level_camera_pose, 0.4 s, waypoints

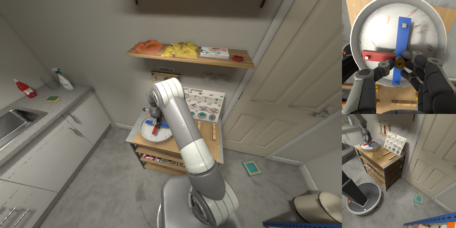R -121 789 632, 1 100 2, 16 -2 99, 26, tips 0 -24 175, 30 17 176, 0 25 178, -30 16 176. Base. Camera 1759, 0 74 67, 100 0 0
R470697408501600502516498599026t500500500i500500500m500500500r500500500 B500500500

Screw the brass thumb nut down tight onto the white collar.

R469697408503600500586498550011t500507497i500501500m500487496r500501500
